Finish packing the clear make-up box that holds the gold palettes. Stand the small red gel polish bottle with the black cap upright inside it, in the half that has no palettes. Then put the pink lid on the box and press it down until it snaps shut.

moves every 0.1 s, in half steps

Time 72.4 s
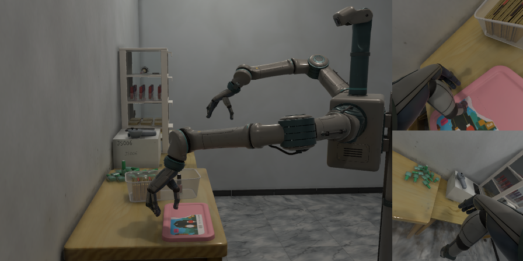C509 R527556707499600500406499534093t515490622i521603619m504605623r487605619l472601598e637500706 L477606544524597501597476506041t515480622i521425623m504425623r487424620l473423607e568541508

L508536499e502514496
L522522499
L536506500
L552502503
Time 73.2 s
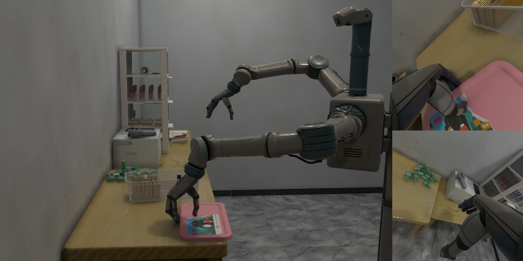C509 R527556707499600500406499534093t515490622i521603619m504605623r487605619l472601598e637500706 L493611545523597501597477506041t515480622i521425623m504424623r487424620l473423607e579545499

L528498502500500500500
L512488501502500504500
L502478500501500510500
L502472500501504518500
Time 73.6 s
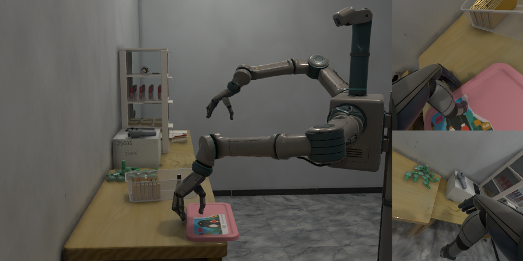C509 R527556707499600500406499534093t515490622i521603619m504605623r487605619l472601598e637500706 L496609545521598502598479506041t515480622i521425623m504424623r487424620l473423607e584546496

L508470501502508526500
L514478499506512530500
L520490497510514531500
L524496498510516531500
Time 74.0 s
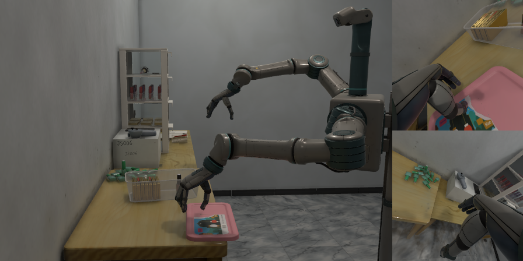C509 R527556707499600500406499534093t515490622i521603619m504605623r487605619l472601598e637500706 L498604545498600505600502497041t515480622i521425623m504424623r487424620l473423607e596550491

L524496498510516531500
L524496500510516531500e571516489
L522496499510518533500
L522498497510518531500
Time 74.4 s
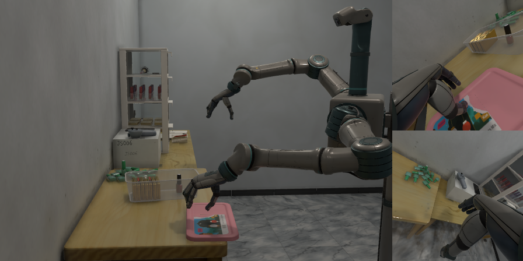C509 R527556707499600500406499534093t515490622i521603619m504605623r487605619l472601598e637500706 L503603545475596513595526486041t515480622i521425623m504424623r487424620l473423607e612554489

L522498497510516531500
L522498497510516533500
L522498497510516533500
L522500497510516531500
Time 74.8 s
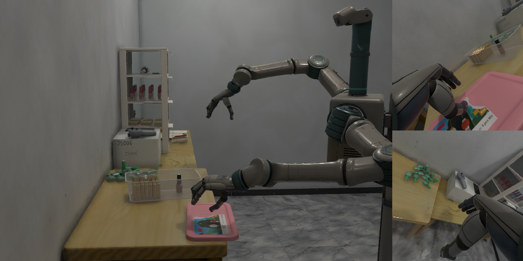C509 R527556707499600500406499534093t515490622i521603619m504605623r487605619l472601598e637500706 L507602544455586523584550477041t515480622i521425623m504424623r487424620l473423607e626559490

L520500497510518531500
L520500497510518531500
L520500495510516531500e514490501
L520498497510516531500e506488498
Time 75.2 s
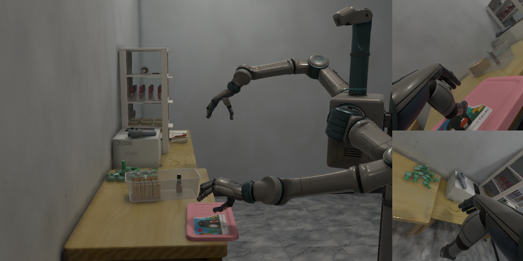C509 R527556707499600500406499534093t515490622i521603619m504605623r487605619l472601598e637500706 L511602544442574533568567471041t515480622i521425623m504424623r487424620l473423607e632558491

L522500495510512531500e504490498
L530504500508502529500e524514508
L538506502506488524500e549538521
L538504508505476518500e568554534
